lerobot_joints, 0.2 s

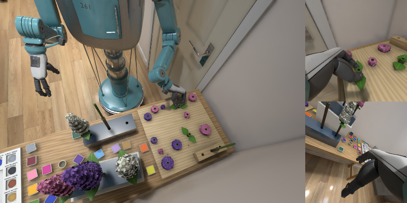R joints 13 3 -16 131 -5 -104 15, 416 -162 172, 0 0 -100, 100 0 0, 96, tips 15 -12 123, 21 106 124, 4 106 125. L joints -1 25 -11 104 -26 -95 139, 388 444 31, 52 24 -82, 42 -91 0, 8, tips 15 -30 125, 16 -62 126, 7 -44 74. Torso joints 408. Base. Camera 751 249 761, -45 6 -89, -7 99 10
{"right_j1.pos": 13.4, "right_j2.pos": 3.2, "right_j3.pos": -16.0, "right_j4.pos": 130.6, "right_j5.pos": -4.6, "right_j6.pos": -103.6, "right_j7.pos": 14.6, "right_grip.pos": 100, "right_thumb_x.pos": 15.0, "right_thumb_y.pos": -12.0, "right_thumb_z.pos": 123.1, "right_index_x.pos": 21.2, "right_index_y.pos": 105.6, "right_index_z.pos": 124.3, "right_middle_x.pos": 4.0, "right_middle_y.pos": 106.3, "right_middle_z.pos": 125.3, "left_j1.pos": -1.3, "left_j2.pos": 25.0, "left_j3.pos": -11.1, "left_j4.pos": 104.2, "left_j5.pos": -25.9, "left_j6.pos": -94.9, "left_j7.pos": 138.7, "left_grip.pos": 8, "left_thumb_x.pos": 15.3, "left_thumb_y.pos": -30.0, "left_thumb_z.pos": 124.7, "left_index_x.pos": 15.6, "left_index_y.pos": -62.3, "left_index_z.pos": 125.8, "left_middle_x.pos": 6.6, "left_middle_y.pos": -43.6, "left_middle_z.pos": 74.3, "t1.pos": 407.6, "forward.pos": 0.0, "left.pos": 0.0, "turn_left.pos": 0.0}

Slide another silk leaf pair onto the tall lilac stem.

{"right_j1.pos": 13.4, "right_j2.pos": 3.2, "right_j3.pos": -16.0, "right_j4.pos": 130.6, "right_j5.pos": -4.6, "right_j6.pos": -103.6, "right_j7.pos": 14.6, "right_grip.pos": 100, "right_thumb_x.pos": 15.0, "right_thumb_y.pos": -12.0, "right_thumb_z.pos": 123.1, "right_index_x.pos": 21.2, "right_index_y.pos": 105.6, "right_index_z.pos": 124.3, "right_middle_x.pos": 4.0, "right_middle_y.pos": 106.3, "right_middle_z.pos": 125.3, "left_j1.pos": -1.3, "left_j2.pos": 25.0, "left_j3.pos": -11.1, "left_j4.pos": 104.2, "left_j5.pos": -25.8, "left_j6.pos": -94.9, "left_j7.pos": 138.7, "left_grip.pos": 0, "left_thumb_x.pos": 15.3, "left_thumb_y.pos": -35.5, "left_thumb_z.pos": 124.7, "left_index_x.pos": 16.5, "left_index_y.pos": -55.8, "left_index_z.pos": 125.9, "left_middle_x.pos": 6.6, "left_middle_y.pos": -43.2, "left_middle_z.pos": 74.0, "t1.pos": 407.6, "forward.pos": 0.0, "left.pos": 0.0, "turn_left.pos": 0.0}
